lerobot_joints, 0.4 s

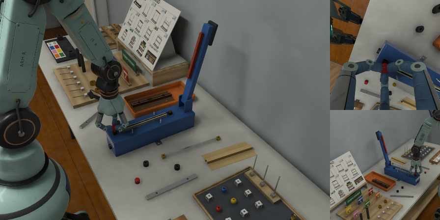R joints -12 8 141 -4 22 16, 275 63 105, 0 0 -100, 100 0 0, 12, tips 0 -15 132, 12 6 132, -12 6 132. Torso joints 268. Base. Camera 13 -769 863, 39 68 -62, 87 -49 0
{"j1.pos": -12.0, "j2.pos": 8.2, "j3.pos": 141.2, "j4.pos": -3.9, "j5.pos": 22.5, "j6.pos": 15.5, "grip.pos": 8, "thumb_x.pos": 0.0, "thumb_y.pos": -15.1, "thumb_z.pos": 131.9, "index_x.pos": 12.0, "index_y.pos": 6.4, "index_z.pos": 131.8, "middle_x.pos": -12.0, "middle_y.pos": 6.0, "middle_z.pos": 132.0, "t1.pos": 267.6, "forward.pos": 0.0, "left.pos": 0.0, "turn_left.pos": 0.0}

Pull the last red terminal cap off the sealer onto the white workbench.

{"j1.pos": -18.3, "j2.pos": 6.2, "j3.pos": 140.2, "j4.pos": -5.5, "j5.pos": 25.9, "j6.pos": 23.2, "grip.pos": 0, "thumb_x.pos": 0.0, "thumb_y.pos": -12.2, "thumb_z.pos": 129.8, "index_x.pos": 7.8, "index_y.pos": 4.4, "index_z.pos": 128.6, "middle_x.pos": -7.1, "middle_y.pos": 3.7, "middle_z.pos": 129.0, "t1.pos": 267.5, "forward.pos": 0.0, "left.pos": 0.0, "turn_left.pos": 0.0}
